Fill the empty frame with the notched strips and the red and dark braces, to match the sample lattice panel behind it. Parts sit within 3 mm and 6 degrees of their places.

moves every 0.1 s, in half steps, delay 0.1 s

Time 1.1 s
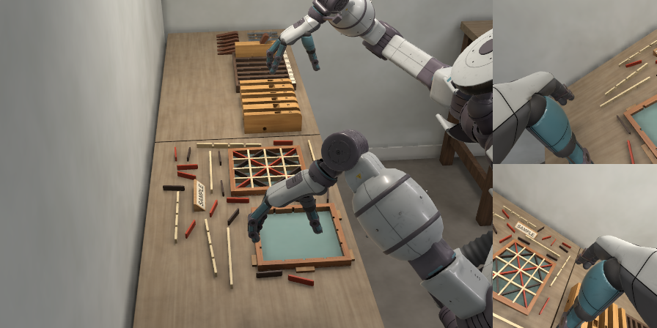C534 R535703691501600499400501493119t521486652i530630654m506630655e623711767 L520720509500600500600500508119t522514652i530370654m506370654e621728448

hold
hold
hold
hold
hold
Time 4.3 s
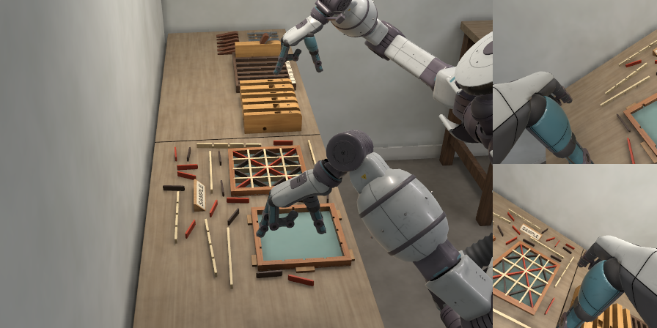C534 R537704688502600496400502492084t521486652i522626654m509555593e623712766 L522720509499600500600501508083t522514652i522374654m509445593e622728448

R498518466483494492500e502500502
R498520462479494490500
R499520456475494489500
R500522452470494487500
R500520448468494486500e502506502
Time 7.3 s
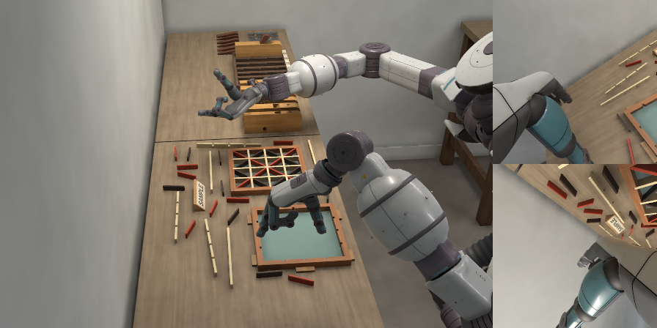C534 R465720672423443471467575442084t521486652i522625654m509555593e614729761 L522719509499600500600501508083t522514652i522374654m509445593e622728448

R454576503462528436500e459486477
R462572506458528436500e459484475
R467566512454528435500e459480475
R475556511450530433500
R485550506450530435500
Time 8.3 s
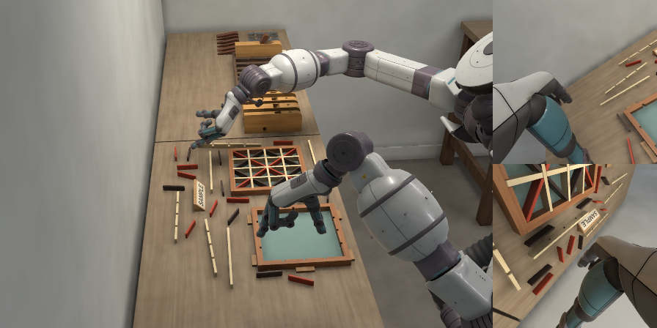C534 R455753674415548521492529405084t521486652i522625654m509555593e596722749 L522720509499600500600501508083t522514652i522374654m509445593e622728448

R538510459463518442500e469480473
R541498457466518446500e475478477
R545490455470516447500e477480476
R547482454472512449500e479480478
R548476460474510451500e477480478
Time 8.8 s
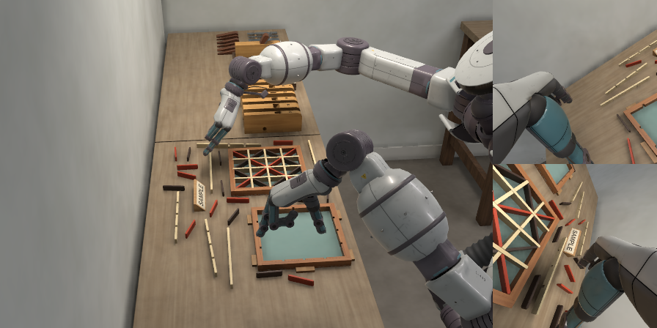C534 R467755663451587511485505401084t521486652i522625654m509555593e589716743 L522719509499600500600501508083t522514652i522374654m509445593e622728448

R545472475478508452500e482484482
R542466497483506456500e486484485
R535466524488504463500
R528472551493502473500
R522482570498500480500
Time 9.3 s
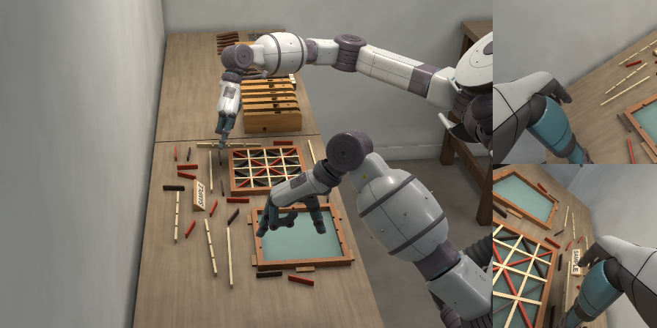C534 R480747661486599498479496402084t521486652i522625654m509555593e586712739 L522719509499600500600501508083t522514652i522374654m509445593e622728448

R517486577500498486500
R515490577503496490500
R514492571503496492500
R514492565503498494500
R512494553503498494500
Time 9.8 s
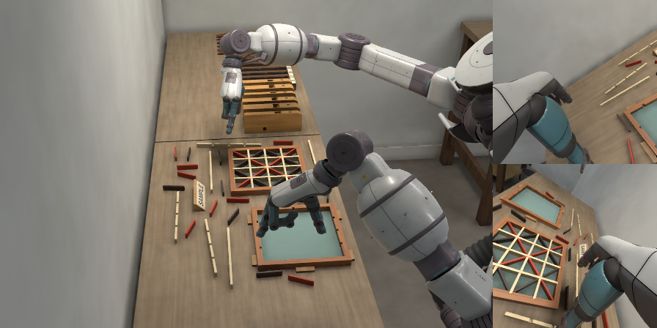C534 R485744679497600498481498402084t521486652i522625654m509555593e589712743 L522720509499600500600501508083t522514652i522374654m509445593e622728448

R509496543
R508498533
R507498523502500498500
R504498514
hold
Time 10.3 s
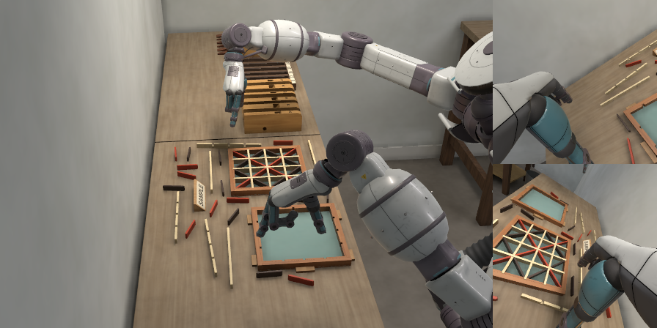C534 R487743688500600500482500402084t521486652i522625654m509555593e592712745 L522719509499600500600501508083t522514652i522374654m509445593e622728448

hold
hold
hold
R500542500496498500500t500502501i499497501
R500586500492498499500t500505501i500494500
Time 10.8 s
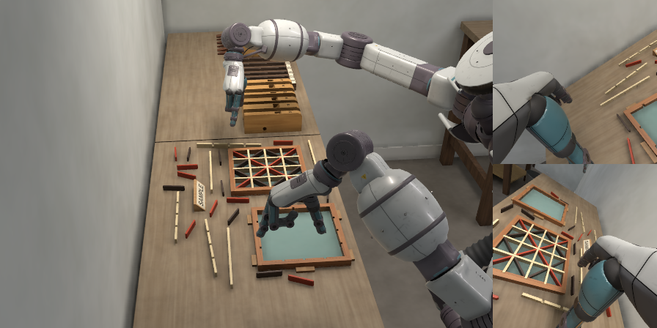C534 R487743689500600500482500402084t521486652i522625654m509555593e592712745 L522720509499600500600501508083t522514652i522374654m509445593e622728448

R500616504488500499500t500509501i500491500
R498608504488500499500t500511501i500490500
R500570504t500511501i500491500
Rt500507499i500490500
Rt500504499i500490500
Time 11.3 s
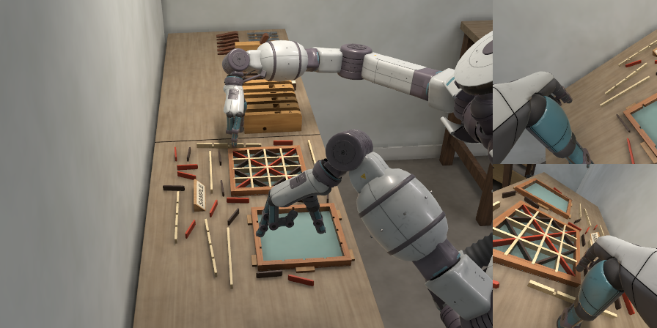C534 R487766689501600492483492402062t522501654i522611655m509555593e594723747 L522720509499600500600501508083t522514652i522374654m509445593e622728448

Rt500506500i500489500
Rt500509500i500489500
Rt500510500i500489500
Rt500509500i501489500
Rt500509500i501489500
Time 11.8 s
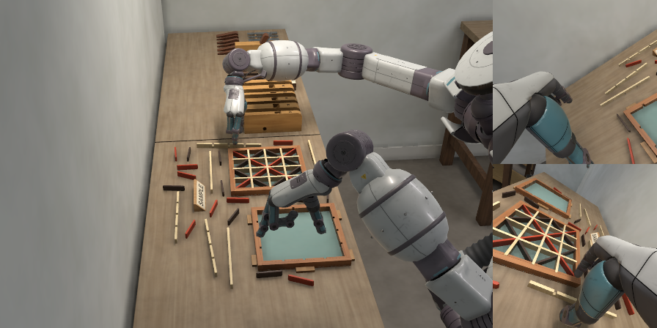C534 R487765689500600492483492402042t522511654i522593655m509555593e594723747 L522720509499600500600501508083t522514652i522374654m509445593e622728448

Rt500510500i501489500
Rt500510500i501489500
Rt500510500i501494500
Rt500511500i501495500
Rt500511500i500497500
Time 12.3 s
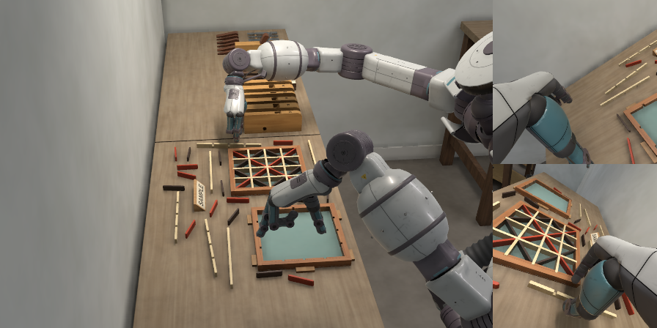C534 R487765689500600492483492402020t522526654i524579655m509555593e594723747 L522720509499600500600501508083t522514652i522374654m509445593e622728448

Rt500512500
Rt500503499i500497499
Rt500504499i501495499m500500497
Rt500503500i500501500m500499500
Rt500503500i500499500
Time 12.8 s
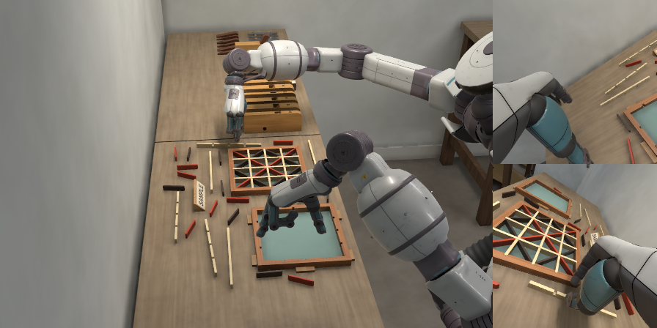C534 R487765689500600492483492402007t522537653i524573654m509555591e594723747 L522720509499600500600501508083t522514652i522374654m509445593e622728448

Rt500504499i500498499m500500498
Rt500501500i500501500m500500501
Rt499500500
Rm500500502
hold
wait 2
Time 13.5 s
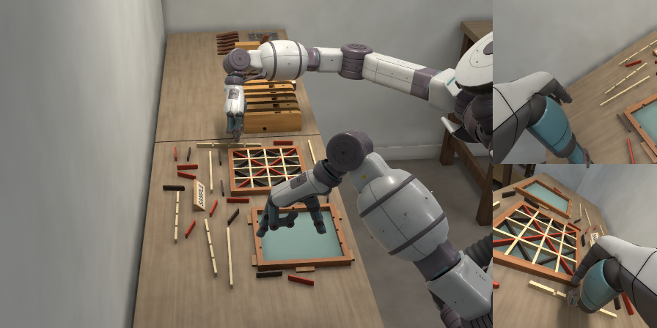C534 R487765689500600492483492402004t521540653i524575654m509554593e594723747 L522720509499600500600501508083t522514652i522374654m509445593e622728448

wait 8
R498514502
R498528504t500502500e498502500
R496540504500502498500t500505500i500497500
R496538504
R500532502t500504500i500497500
R500522502t500504500i500496500
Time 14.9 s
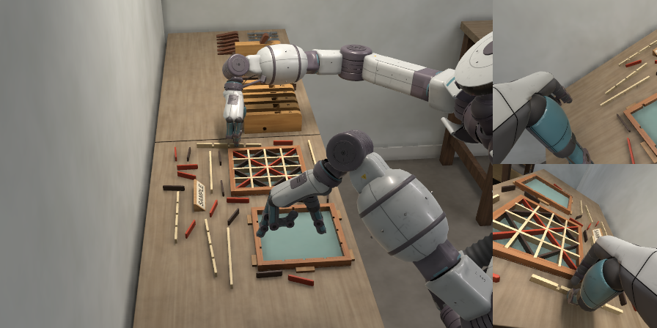C534 R487772689501600492482493402000t521544653i524573655m509554593e594725747 L522720509499600500600501508083t522514652i522374654m509445593e622728448

R500512500t500504500
R500504500t500504500i501496500
Rt500501499i500499499
Rt501504498i501496498m500500497
Rm500499496
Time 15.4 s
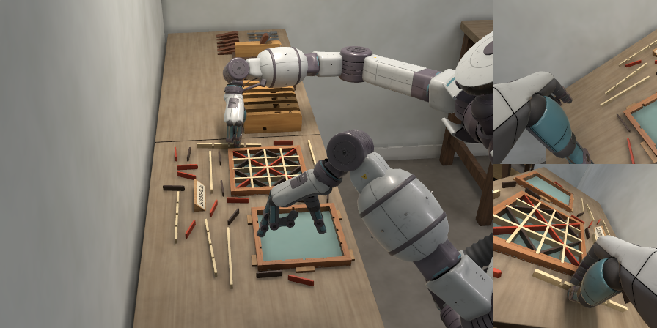C534 R487774690501600492482493402000t521547654i524570655m509554593e594726747 L522719509499600500600501508083t522514652i522374654m509445593e622728448

Rm500499496
Ri500497500m500500496
R500500498m500500496
R500484498m500500496
R500466496
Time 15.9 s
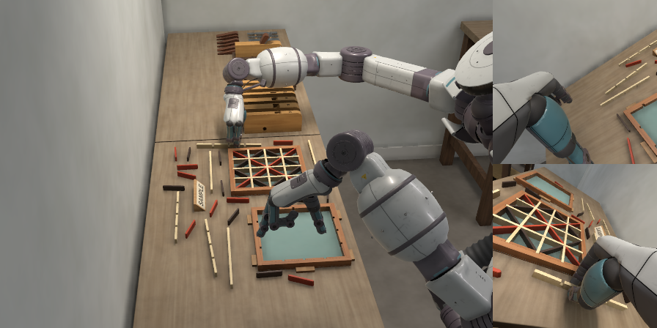C534 R487774690501600492482493402000t522547653i524570655m509554587e594726747 L522719509499600500600501508083t522514652i522374654m509445593e622728448

R504446485500504500500m500501498
R510438469500510500500e509474509
R517440440500520500500e516472514
R522450413500530500500e518476516
R526472394500534502500e516482514
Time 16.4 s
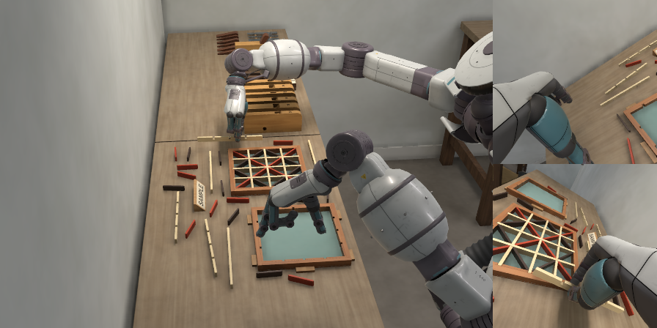C534 R488762684500600492475493403000t522547653i524570655m509555583e595721748 L522719509499600500600501508083t522514652i522374654m509445593e622728448

R528490390500536502500e516486512
R529500388498536502500e507488505
R529500386498536502500e496486496
R529502386498536502500e487484489
R527500386498536502500e478484482
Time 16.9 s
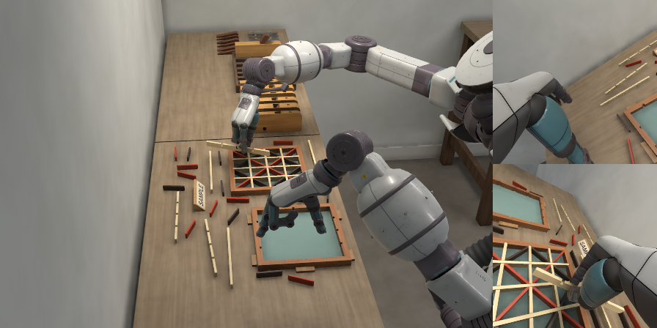C534 R495759656498600494447494416000t522547653i524570655m509555583e597717750 L522720509499600500600501508083t522514652i522374654m509445593e622728448

R527500386498536500500e471480475
R527500386500536500500
R529500386500536502500
R529502388500538502500
R527500388500538500500e438484431
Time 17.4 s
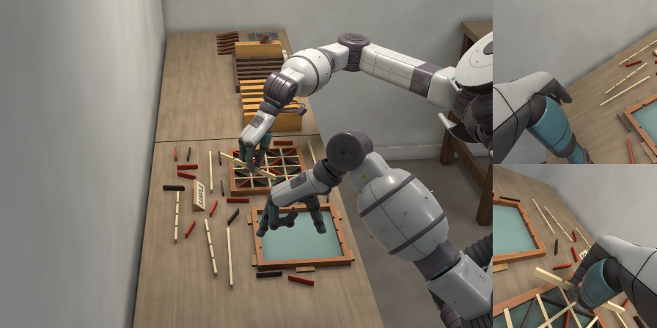C534 R502759628495600495423494437000t522547653i524570655m509555583e588713742 L522719509499600500600501508083t522514652i522374654m509445593e622728448

R527500388500536500500e432482417
R527500386500536502500e431484409
R527502386500536502500e430486395
R527500386500538500500e430484383
R527504388502538500500e433486375
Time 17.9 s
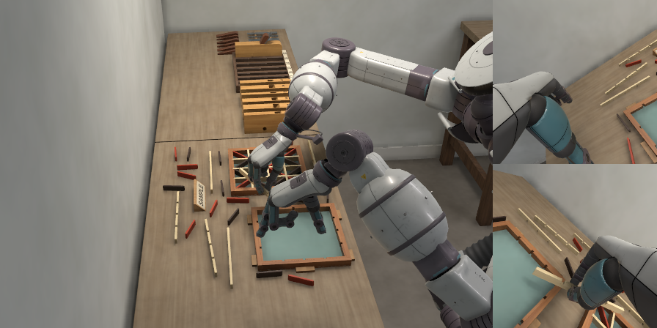C534 R509759599494600497407493464000t522547653i524570655m509555583e572709721 L522719509499600500600501508083t522514652i522374654m509445593e622728448

R527510388502536500500e438490366
R525518388502536500500e446494361
R526524390502536500500e454502360
R525524399502532500500e464504365
R521526423502524500500e478506394
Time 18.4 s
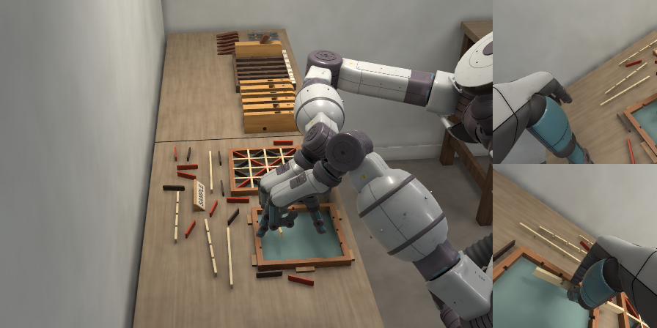C534 R515762571494600500400494496000t522547653i524570655m509555583e558707688 L522719509499600500600501508083t522514652i522374654m509445593e622728448

R512514450500516500500
R505508477500508502500
hold
hold
hold
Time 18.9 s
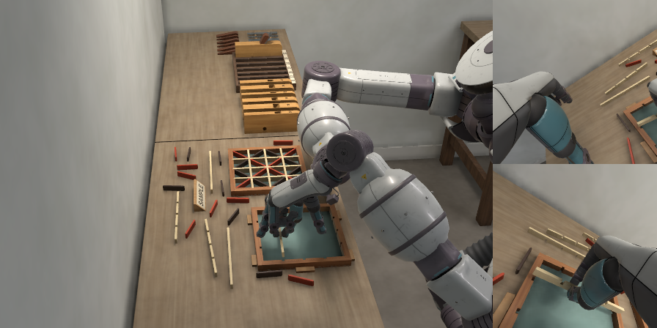C534 R519765560493600502401493509000t522547653i524570655m509555583e555708672 L522720509499600500600501508083t522514652i522374654m509445593e622728448

hold
R504506502499498508500
R507512505498496518500
R507514505
R502510504497498506500
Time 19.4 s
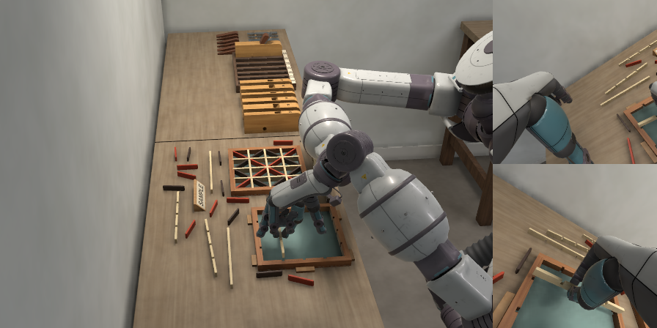C534 R519767560488599501401488507000t522547653i524570655m509555583e555709673 L522720509499600500600501508083t522514652i522374654m509445593e622728448

R500508500496498500500
R500510502
R500508504
R500510504504500500500
R498508502506502501500
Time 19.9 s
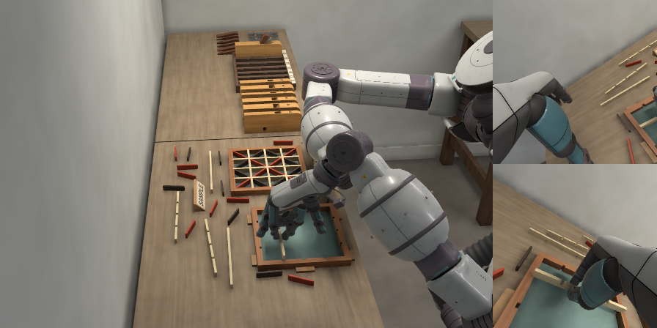C534 R519769561485599499401485506000t522547653i524570655m509555583e555711675 L522720509499600500600501508083t522514652i522374654m509445593e622728448

R498506500508502501500
R500504498i501496498e498488484
R502504498504500500500e499488488
Re499496492
hold
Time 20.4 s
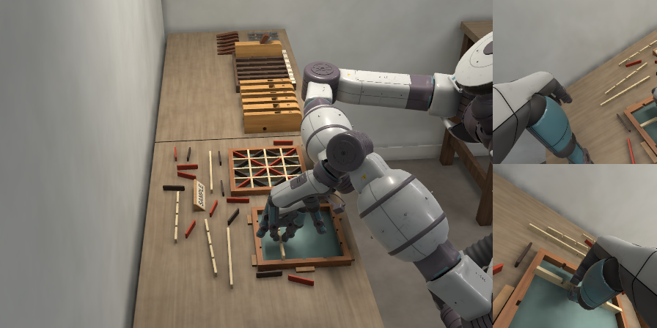C534 R519770561485599504401484507000t522547653i525570654m509555583e554709672 L522720509499600500600501508083t522514652i522374654m509445593e622728448

hold
hold
R498498500500500496500
R498498502499500494500
R498498504499500494500
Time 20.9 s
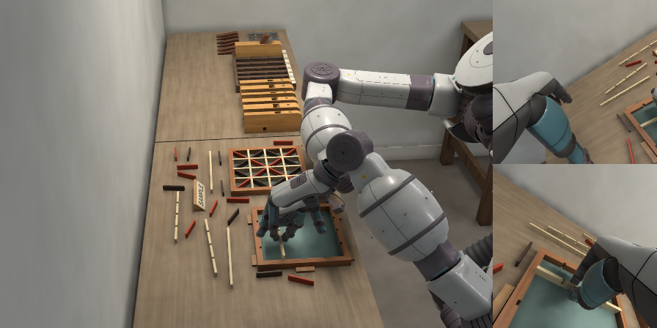C534 R519770561486599504401486506000t522547653i525570654m509555583e554709672 L522719509499600500600501508083t522514652i522374654m509445593e622728448

R500502502
R498502500502500500500
R498504500
R498504500504502500500
R498506500504502500500
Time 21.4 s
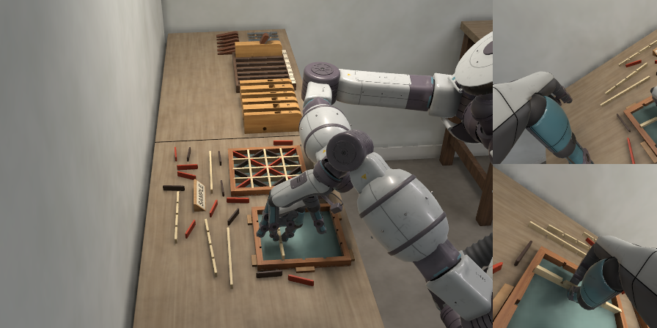C534 R519771561488599505401487506000t522547653i525570654m509555583e554710672 L522720509499600500600501508083t522514652i522374654m509445593e622728448

R500504498
R500504498504500502500
R502502500
hold
hold
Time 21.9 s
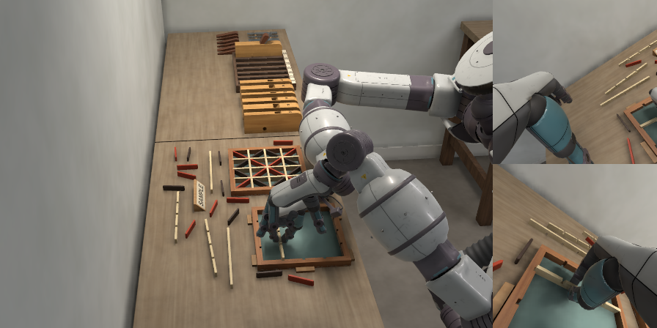C534 R519772561488599508401487507000t522547653i525570654m509555583e554710670 L522720509499600500600501508083t522514652i522374654m509445593e622728448

hold
R500504500
R500510500t500502500i500497500
R500512500t500501500i500499500
R500508500t500499500i500500499
R500504500i500501500
Rt500499500i500501500
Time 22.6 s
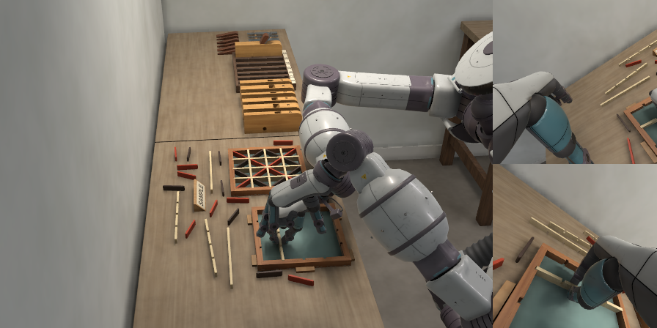C534 R519773561488599508401487507000t522547653i525570655m509555583e554711670 L522719509499600500600501508083t522514652i522374654m509445593e622728448

Rt500498500i500501500
Rt500496500i500502499
Ri500503499
R500502500t501495501i500502500
R500488500i500500501
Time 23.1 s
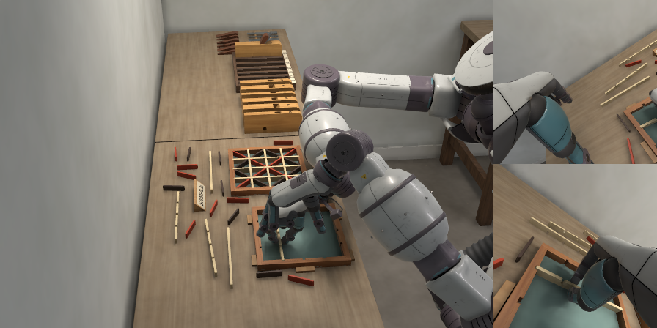C534 R519773561488599508401487507000t522546652i525573654m509555583e554711670 L522720509499600500600501508083t522514652i522374654m509445593e622728448

R500472500t501495501e502478500
R494454501t500497500i500499500m500500502
R485446506t499499500i499501500m500500503
R459452515498500498500i499502500
R432458524m500500503e505480528
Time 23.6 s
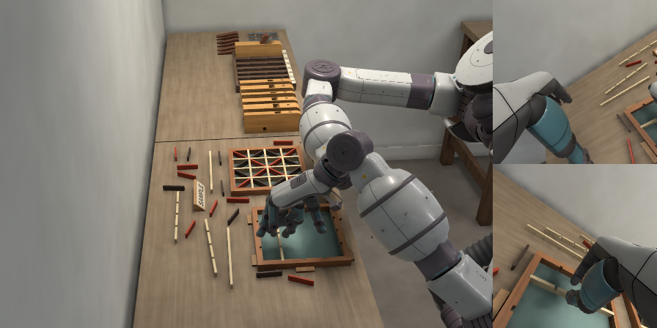C534 R518765561487599508401487507003t522541653i524573654m509554585e555706671 L522719509499600500600501508083t522514652i522374654m509445593e622728448

R411476532496498498500m500500503e506488534
R401488536496498498500i500501500e503502528
R399500536496498498500m500500503e503512526
R397502536t500499500m500500503e502512518
R397498536496498500500e502510514
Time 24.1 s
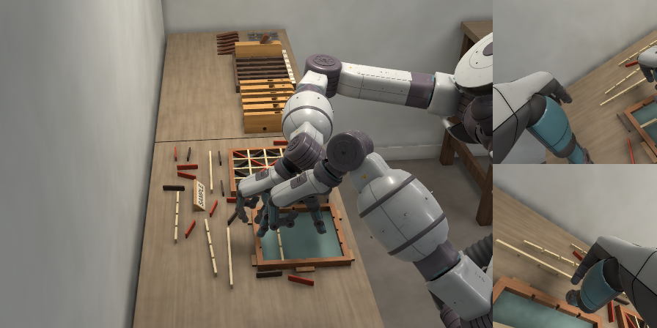C534 R497760569490599506401490506004t522541653i524576655m509554589e555705677 L522720509499600500600501508083t522514652i522374654m509445593e622729448

R400502538496500498500m500500502e501512510
R398502538494500499500e501512508
R395502536e500512500
R397512536496498500500e497518492
R399518534496498500500e496520486
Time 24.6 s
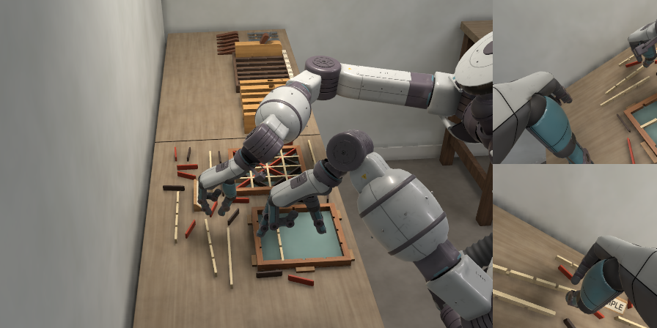C534 R471760578492600503401492506005t522540653i524576655m509554592e556707678 L522720509499600500600501508083t522514652i522374654m509445593e622728448

R401524536496498500500e496522482
R409528533
R428522524496500502500
R453516515
R479508506498500502500
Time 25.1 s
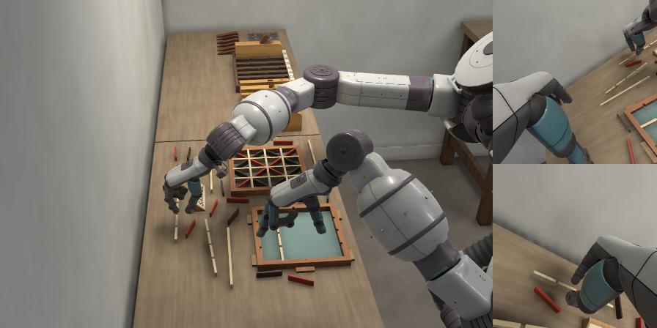C534 R448765586493600500400493505005t522540653i524576655m509554592e554712672 L522720509499600500600501508083t522514652i522374654m509445593e622728448

hold
hold
hold
hold
R499512494500502500500
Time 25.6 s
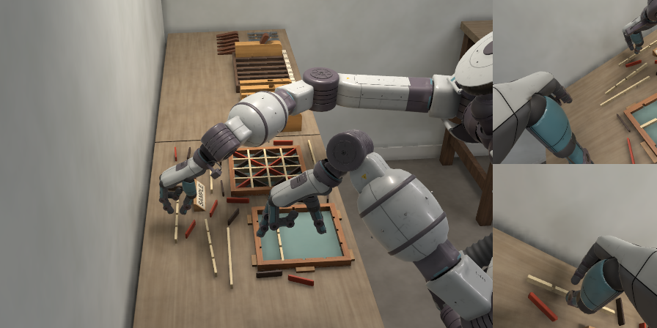C534 R445766587492600499400492505005t522540653i524576655m509554592e554714672 L522719509499600500600501508083t522514652i522374654m509445593e622728448

R499524492t500501500i500499500
R499536490500504500500t499504500i500496500
R497536494
R500530496t500504500i501496500e499508494
R500518498t500504500i500496500
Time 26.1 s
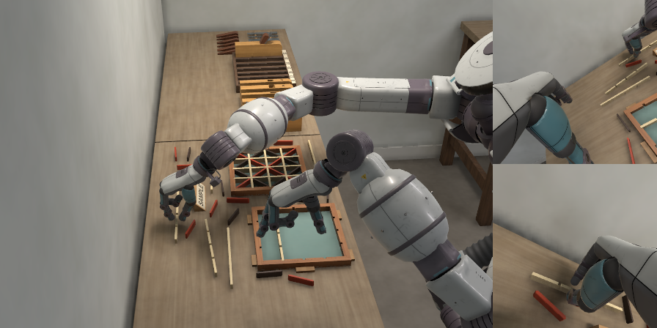C534 R445772585492600499401492507001t521543653i524573655m509554592e554717670 L522720509499600500600501508083t522514652i522374654m509445593e622728448

Rt500504500i500496500
R502504500t500504500i500496500
Rt501500500i500499500
Rt501503498i501495498m500500498
Rt501503499m500499496
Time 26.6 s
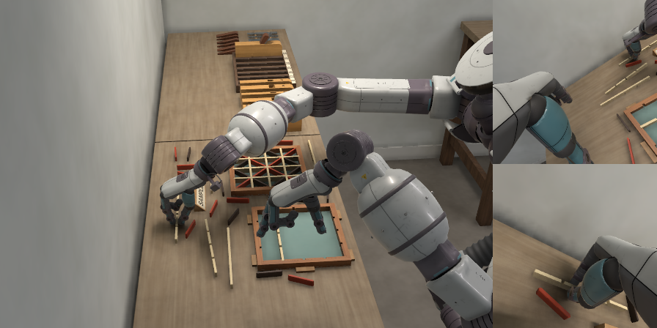C534 R445774585492600499401492507000t521546653i524570656m509554592e554717669 L522719509499600500600501508083t522514652i522374654m509445593e622728448

Rt500505499i501495499
Rm500500496
R498498500m500500496
R498484500
R502468500m500501497
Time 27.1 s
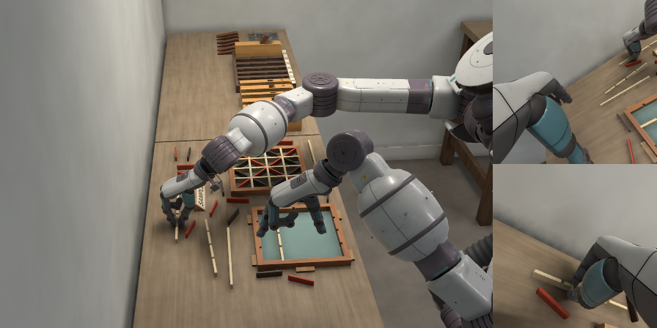C534 R445774585492600499401492507000t521547653i525569655m509554587e554717669 L522719509499600500600501508083t522514652i522374654m509445593e622728448

R516450496
R535444490
R564446483e503466528
R590456476e506464536
R607474472502502500500e508470537
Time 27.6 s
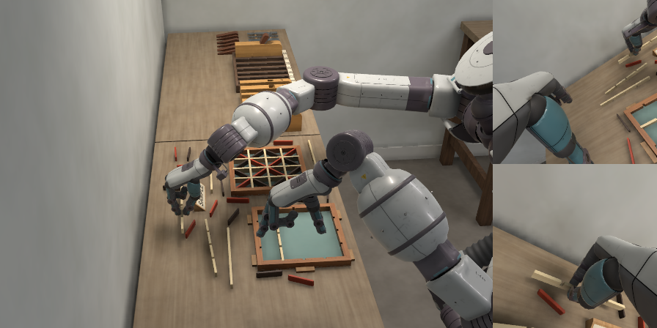C534 R451763583492600499401492507000t521547653i525569655m509555584e554712673 L522720509499600500600501508083t522514652i522374654m509445593e622728448

R615490469e505486528
R617500468e505492524
R617502468e504492518
R617502468502502496500e503490510
R617502466e500494498
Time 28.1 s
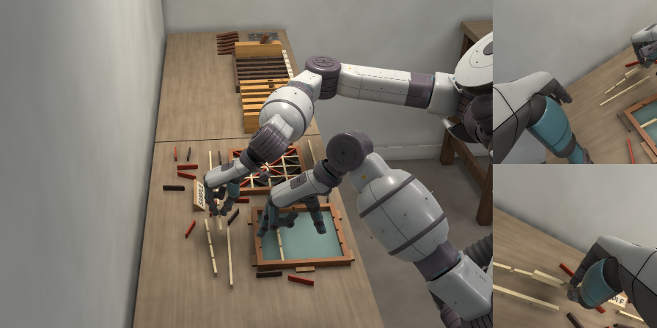C534 R479760576491600500401491508000t521547653i525569655m509555584e556707681 L522720509499600501600501508083t522514652i522374654m509445593e622728448

R617504466e499492494
R617506466e499492490
R617510468e498492482
R617518468502502498500
R613526469
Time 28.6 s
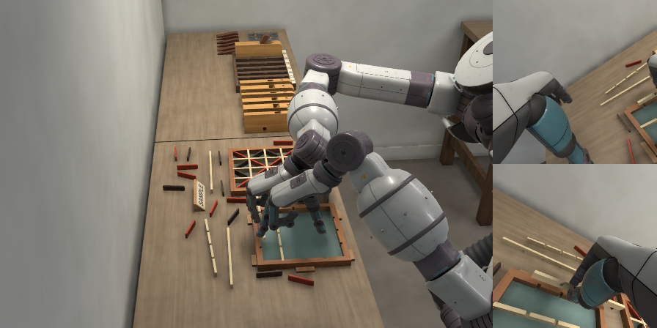C534 R509760568491600500401491509000t521547653i525569655m509555584e556705680 L522719509499600500600501508083t522514652i522374654m509445593e622728448

R603528470e492514467
R580524477e494506468
R554516484
R525506493502500498500
R510504497t502504499m500500499
